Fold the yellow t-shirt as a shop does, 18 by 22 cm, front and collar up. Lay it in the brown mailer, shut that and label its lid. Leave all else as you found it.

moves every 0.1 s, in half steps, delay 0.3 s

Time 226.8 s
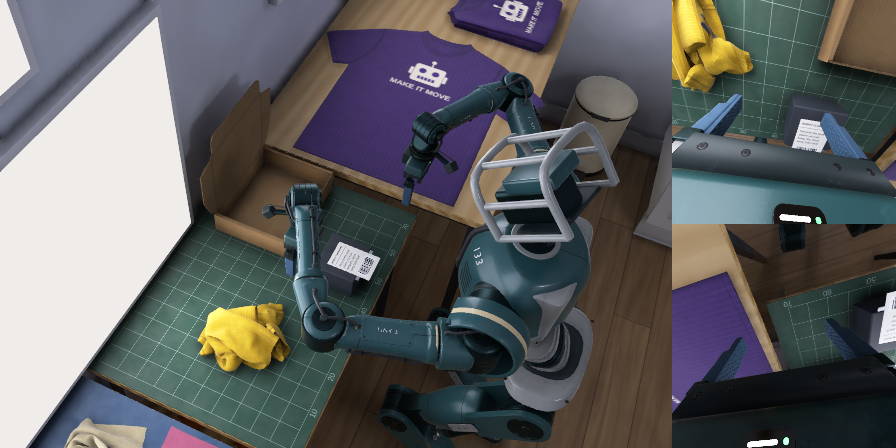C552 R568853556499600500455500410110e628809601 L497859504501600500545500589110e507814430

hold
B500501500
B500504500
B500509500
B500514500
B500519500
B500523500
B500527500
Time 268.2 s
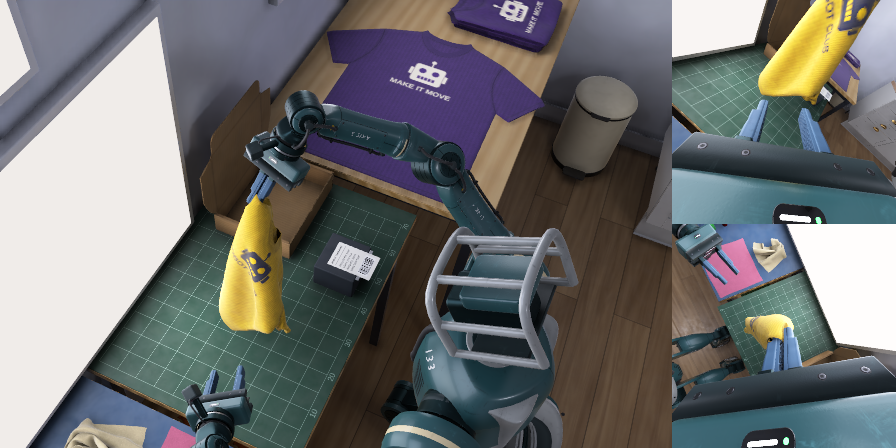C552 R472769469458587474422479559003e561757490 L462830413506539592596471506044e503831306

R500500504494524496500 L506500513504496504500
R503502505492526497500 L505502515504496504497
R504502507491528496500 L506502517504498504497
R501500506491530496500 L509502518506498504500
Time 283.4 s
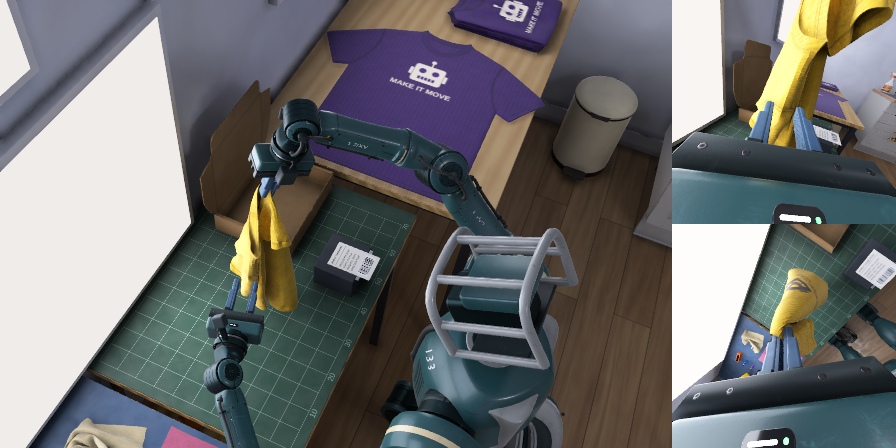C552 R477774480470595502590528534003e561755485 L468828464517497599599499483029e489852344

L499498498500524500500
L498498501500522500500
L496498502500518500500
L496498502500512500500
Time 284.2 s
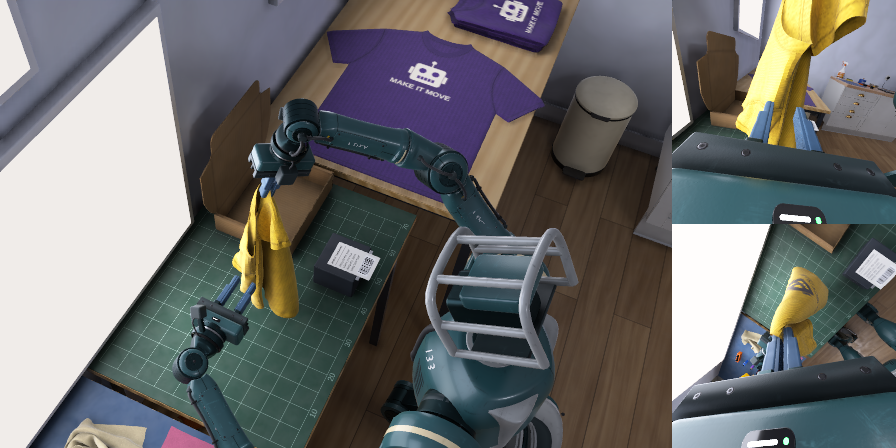C552 R477774480470595502590528534003e561755485 L467827464545497589589500455029e486851357

hold
hold
hold
hold
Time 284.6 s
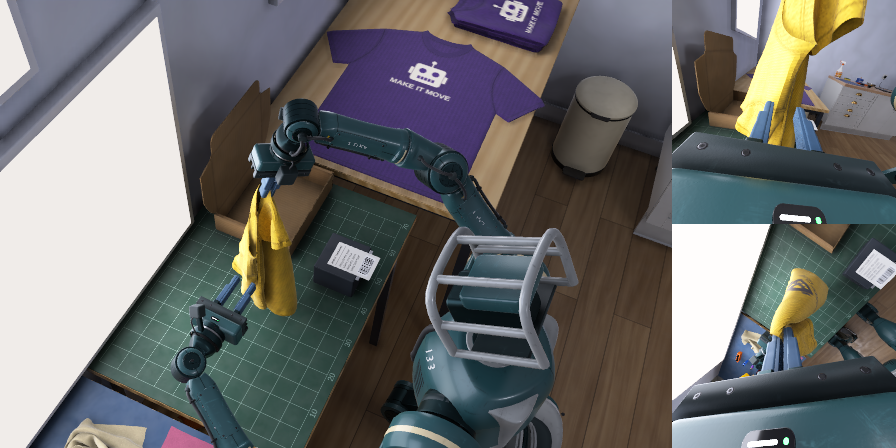C552 R477774480470595502590528534003e561755485 L467827464546497589589500454029e486851358

hold
hold
hold
hold
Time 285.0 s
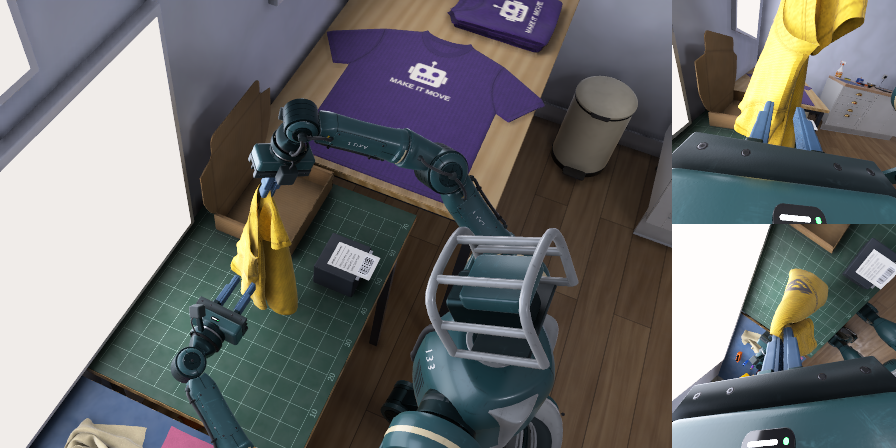C552 R477774480470595502590528534003e561755485 L467827464546497589589500454029e486851358

hold
hold
hold
hold
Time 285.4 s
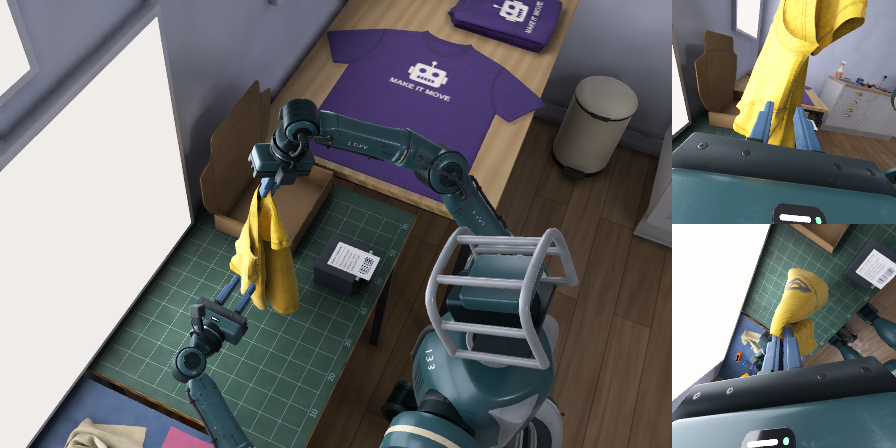C552 R477774480470595502590528534003e561755485 L467827464546497589589500454029e486851358

hold
hold
hold
hold
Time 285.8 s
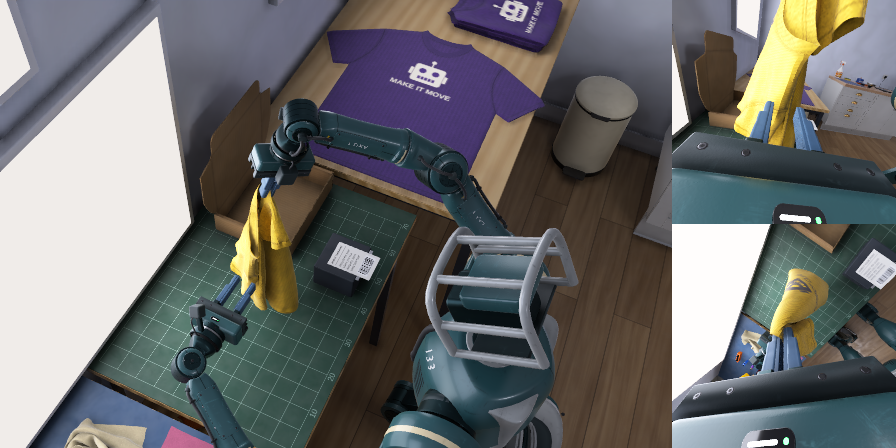C552 R477774480470595502590528534003e561755485 L467827464546497589589500454029e486851358

hold
hold
hold
hold
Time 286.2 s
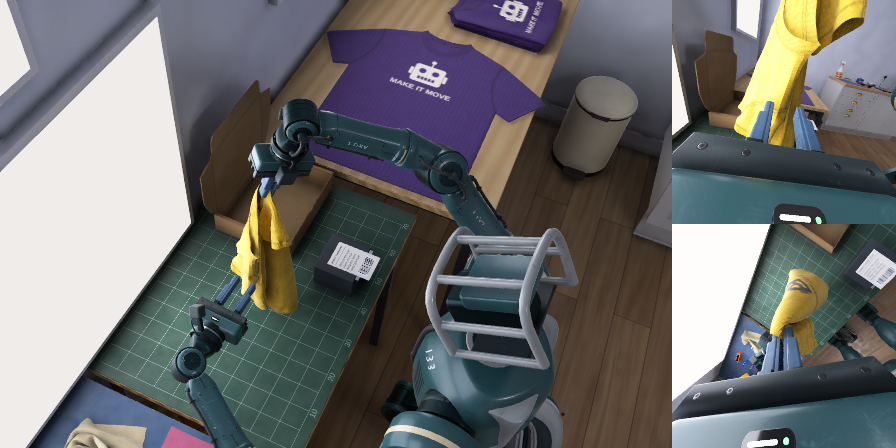C552 R477774480470595502590528534003e561755485 L467827464546497589589500454029e486851358

hold
hold
hold
hold
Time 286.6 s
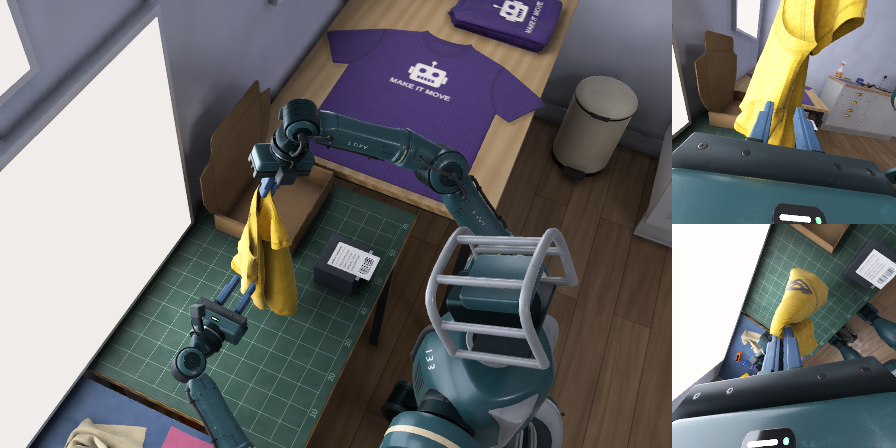C552 R477774480470595502590528534003e561755485 L467827464546497589589500454029e486851358

hold
hold
L502500508
L504500516500500500503
L507500523
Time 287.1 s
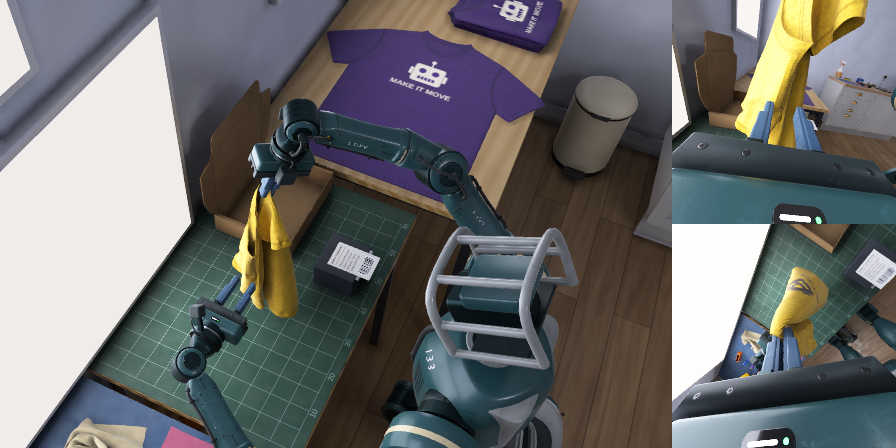C552 R477774480470595502590528534003e561755485 L467827464546497589589500454029e486851358

L506500526
L507500528
L507500528
L507502523e497494513
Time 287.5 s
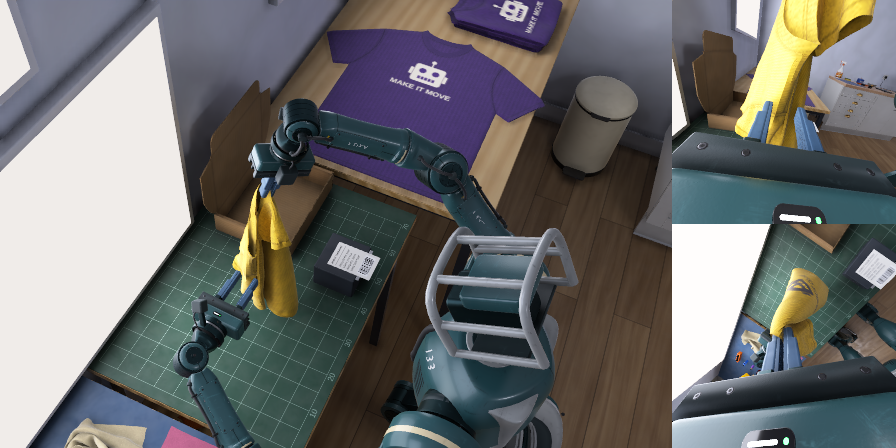C552 R477774480470595502590528534003e561755485 L468827467546497589589500454032e486851360

L505502520
hold
hold
L500500500
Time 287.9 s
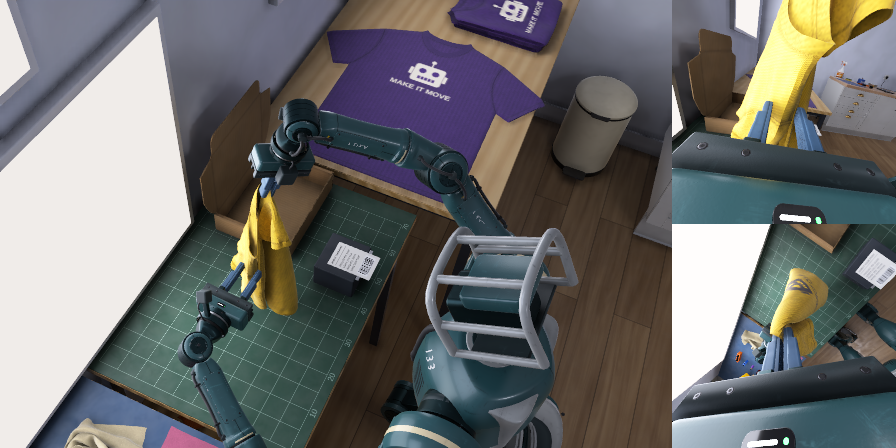C552 R477774480470595502590528534003e561755485 L470827472546497589589500454032e485850364

hold
hold
hold
hold
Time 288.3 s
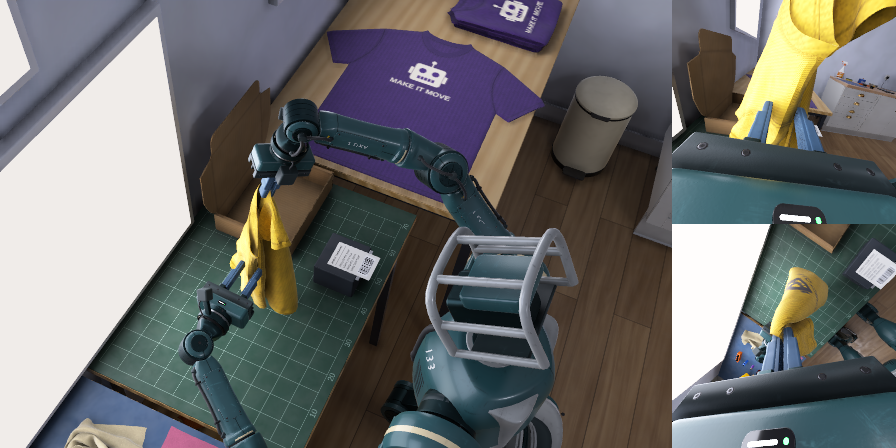C552 R477774480470595502590528534003e561755485 L470827473546497589589500454032e485850365

hold
L500500500500500500490
L500500500500500500490
L500500500500500500490
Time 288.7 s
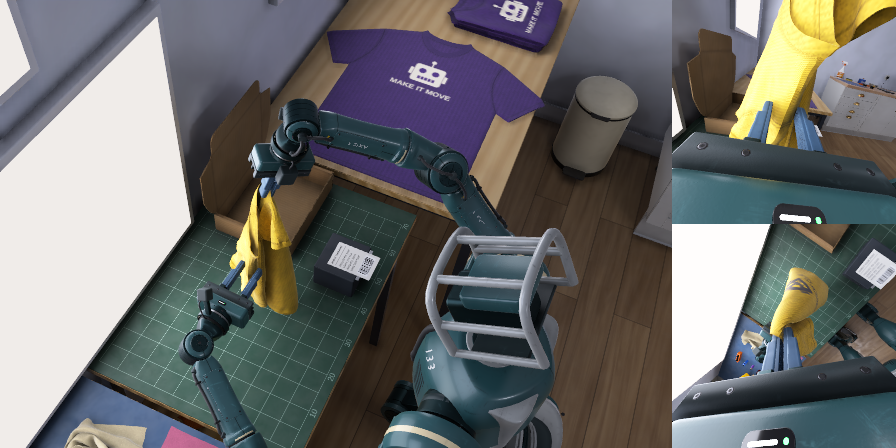C552 R477774480470595502590528534003e561755485 L470827473546497589589500454032e485850365

L500500500500500500490
L500500500500500500491
L500500500500500500494
hold
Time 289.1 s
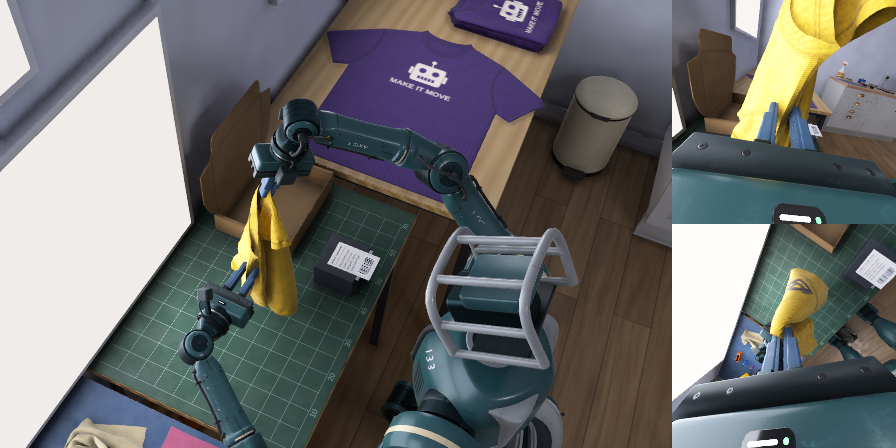C552 R477774480470595502590528534003e561755485 L470827473546497589589500454013e485850365

hold
hold
hold
hold
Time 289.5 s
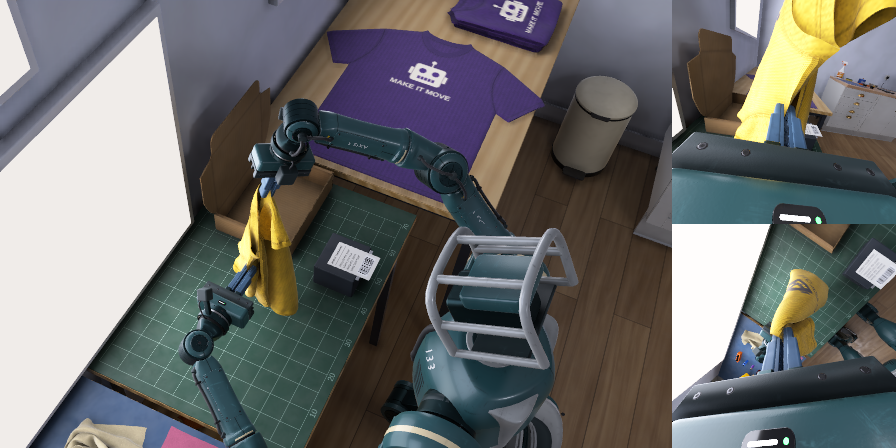C552 R477774480470595502590528534003e561755485 L470827473546497589589500454003e485850365

hold
hold
hold
hold
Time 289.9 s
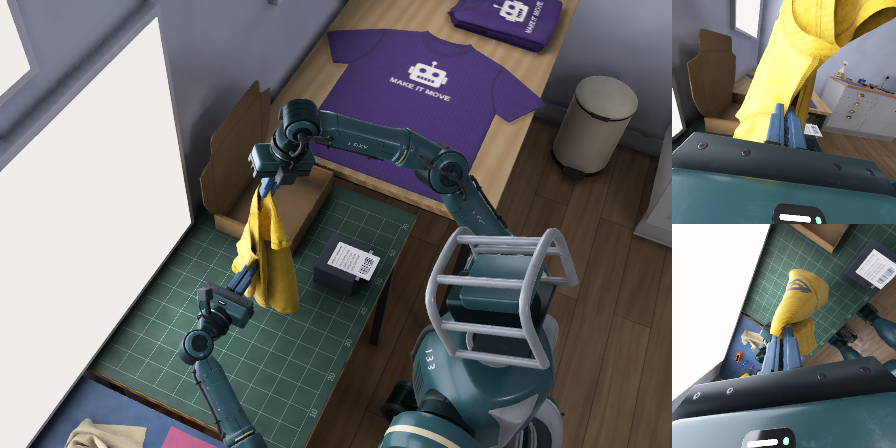C552 R477774480470595502590528534003e561755485 L470827473546497589589500454003e485850365

hold
hold
hold
hold
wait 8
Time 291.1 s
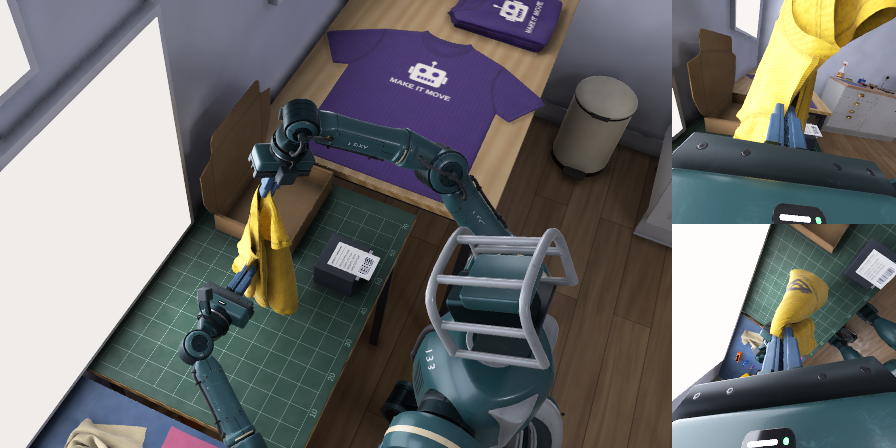C552 R477774480470595502590528534003e561755485 L470827473546497589589500454003e485850365

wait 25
R503500501500498500500 L499498498498500501500
R503500501502494499500 L499498494496500502500
R503500501503490501500 L497498490495498503500
R503500501504486500500 L496498488495498503500
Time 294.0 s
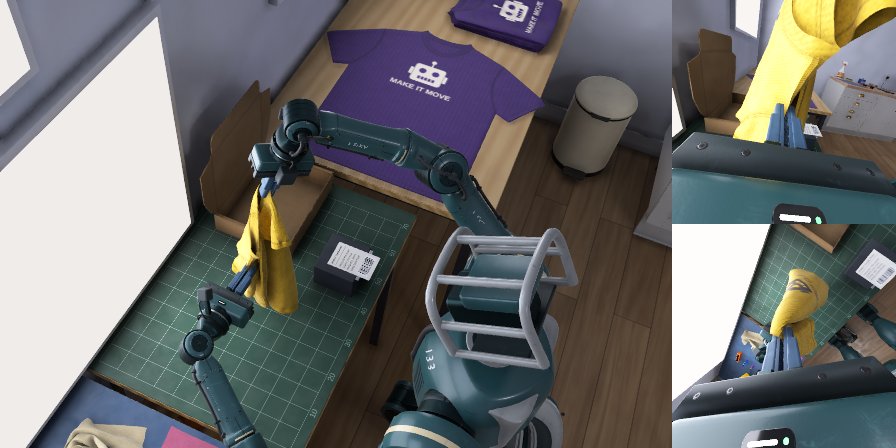C552 R477774480470595502590528534003e561755485 L470827473546497589589500454003e485850365

R504500503504484500500 L496496488494498505500
R504500504505482502500 L497494486492498506500
R506502504507478501500 L496494484490498507500
R506500504507476501500 L497494481490498507500
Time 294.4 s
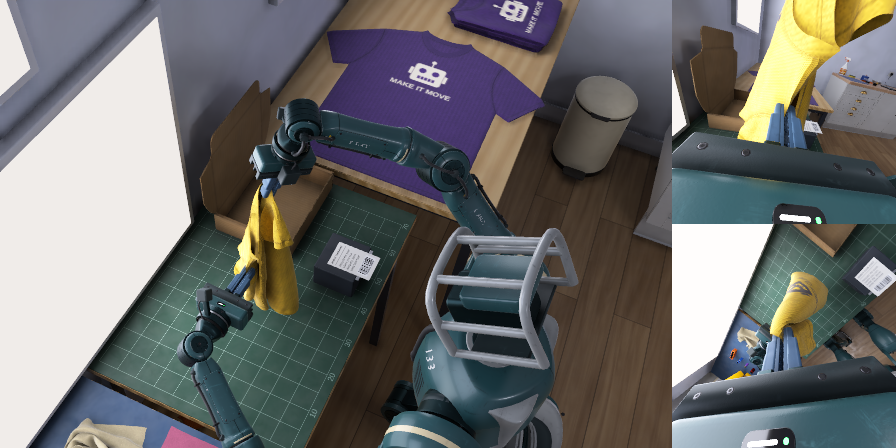C552 R478774480470595501587527542003e562754486 L469826471545501589589500455003e484848363

R505502502507472501500 L496492479488498508500
R508502503510468502500 L496490475488498508500
R508502503510466502500 L496488475487498509500
R508502503510466502500 L496486473485496510500
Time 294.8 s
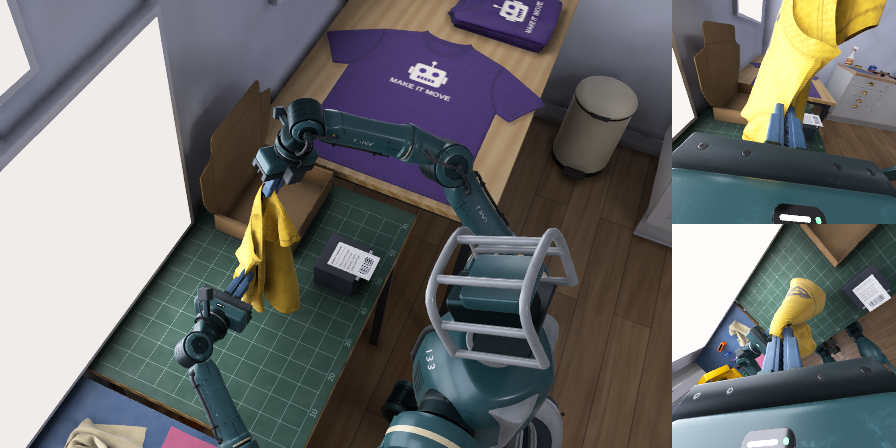C552 R479775481469595501579525556003e563754488 L469825468543510590590501456003e483845359

R508504503512464501500 L496484473485496510500
R510504502512464501500 L497484472485496510500
R510504502512462501500 L499482471485498510500
R510504502510464502500 L498482474485498510500
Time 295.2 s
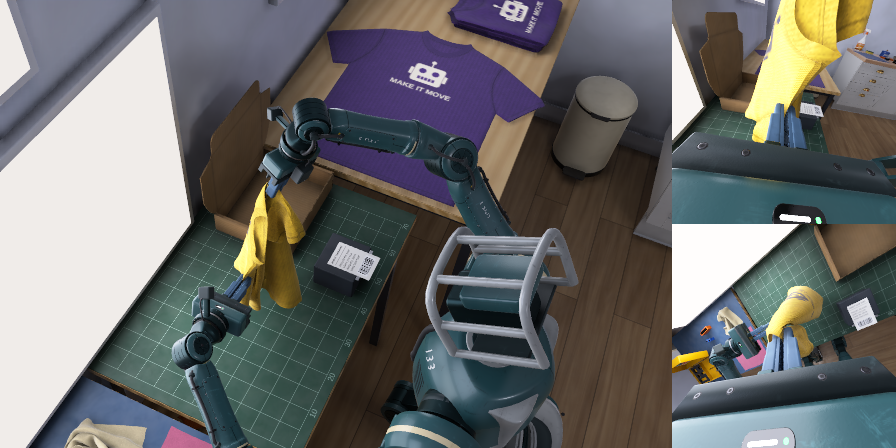C552 R480775481467595500562521576003e566754491 L468823462540522589591503458003e481840354

R510506502510464502500 L498480474485496510500e494458479
R510506502512464501500 L498480474485496510500
R510504502512462501500 L497478472485496510500
R509504500509464500500 L498480474485498510500
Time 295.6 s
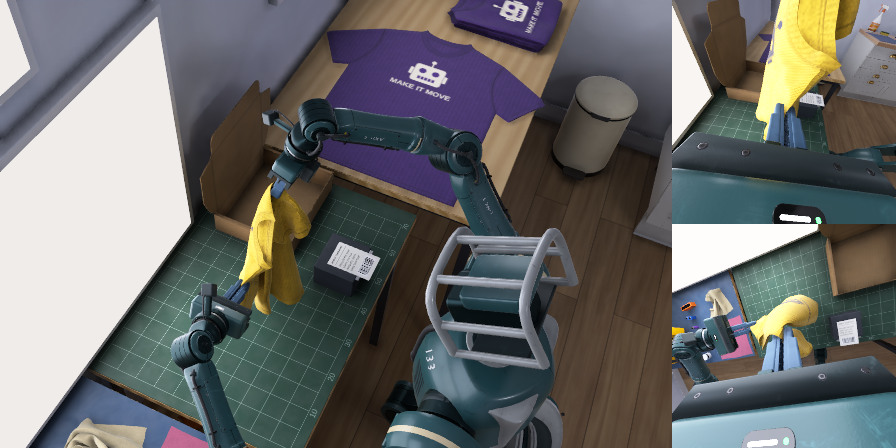C552 R483776482466594499539515591002e569754495 L467819457536534587591505460003e480833350

R511504499509464500500 L498478474483496511500
R511504499512464501500 L501478475483496511500
R511506499512462501500 L503476474482496513500
R510506497510464502500e511500513 L500474473481496512500
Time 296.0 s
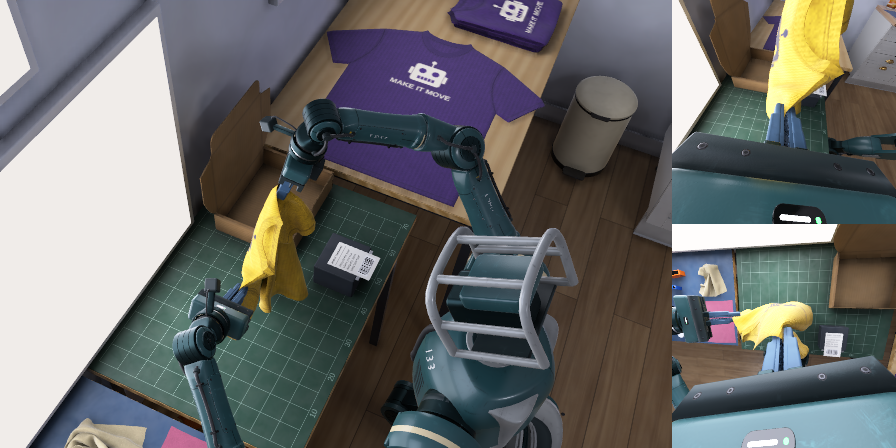C552 R485777482466594497514508599002e571755499 L467815451531546583592508462003e479825346

R510506497510464502500 L500474473481496512500
R511504499510464502500 L500472473481496512500
R511506499512464501500 L503470474481496512500
R513508498512464501500 L502468477481496512500
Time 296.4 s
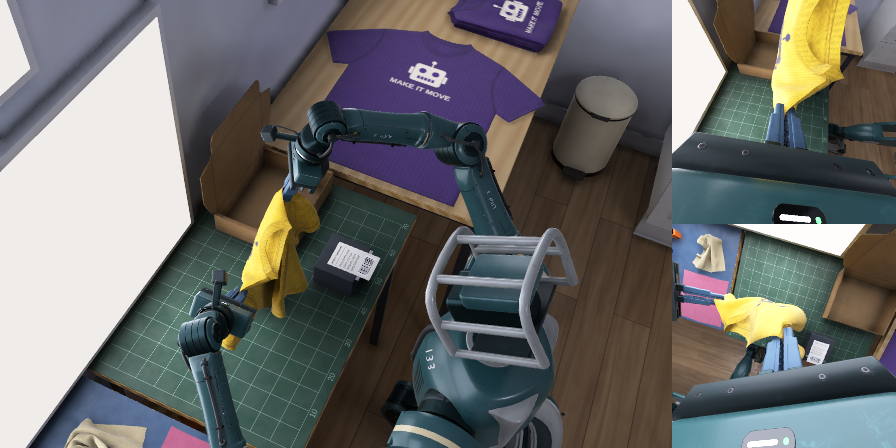C552 R487778482466594496487499599003e572755502 L467810446524559577592511463003e479818344

R512508496510464502500 L504468476482496513500
R512508496510462502500 L503464474482496513500
R512506496512464501500 L503462474481496512500
R512506496512464501500 L504462473481496512500
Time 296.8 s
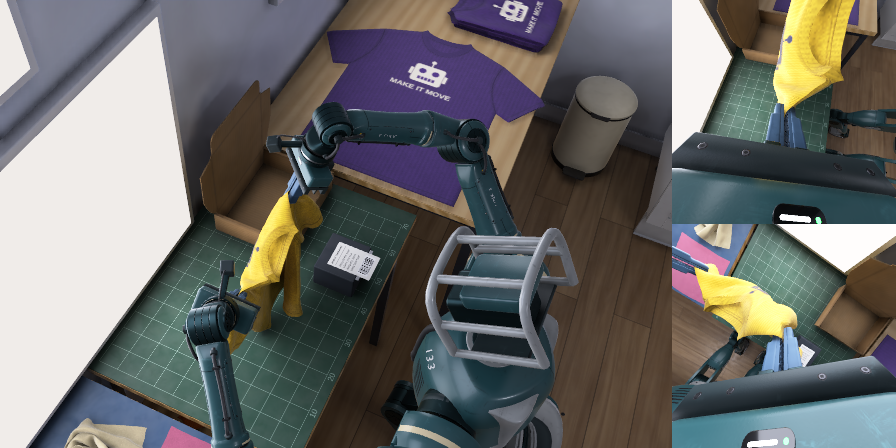C552 R489780481466594495461491592003e574756505 L467804440515571569592514464003e479809345

R512508496509466500500 L505464475481496512500
R512508496509468500500 L504466478483496511500
R510508497509472500500 L504468480485498510500
R510506497507474501500e507502505 L503470483487498509500
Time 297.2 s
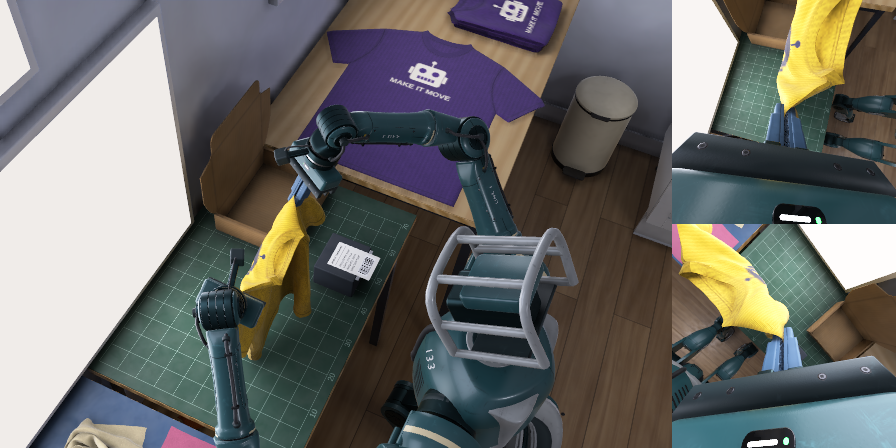C552 R492781481466594493439484577003e575758508 L468796435506581559592518465003e480801346

R508504498505476502500 L504472485487498509500
R508504498505478502500 L504474487488496508500e511466504
R505504497505482502500 L503478487492498506500e511468499
R505504497504486500500 L501482488494498505500e510474497
